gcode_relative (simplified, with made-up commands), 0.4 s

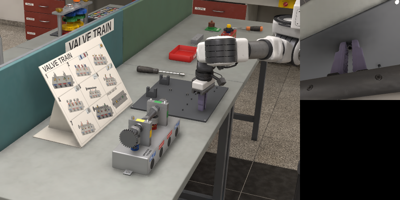R 538 -19 881, 0 -2 -100, 21 98 -2, 9. Base. Camera 146 1753 1671, 30 -87 -39, -94 -34 3

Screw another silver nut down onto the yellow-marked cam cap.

G91 G1 X1.1 Y8.9 Z20.7 A0.0 B0.0 C0.2 S0.0
